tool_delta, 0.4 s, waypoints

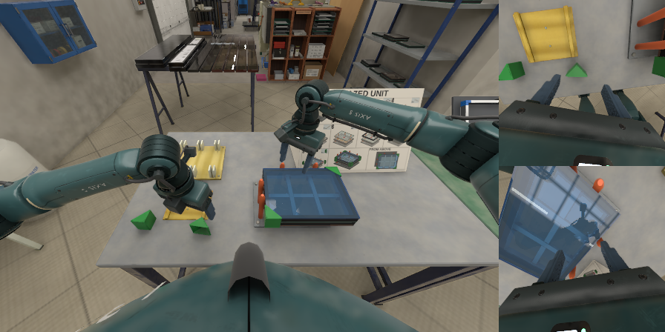R 138 386 399, -3 100 -4, -76 0 64, 68. L -138 411 251, 6 99 12, 94 -2 -34, 78. Base. Head 0 45. Camera 548, 0 71 71, 100 0 0

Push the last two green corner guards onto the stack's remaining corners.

R635558508503506473510 L481418521506496450500
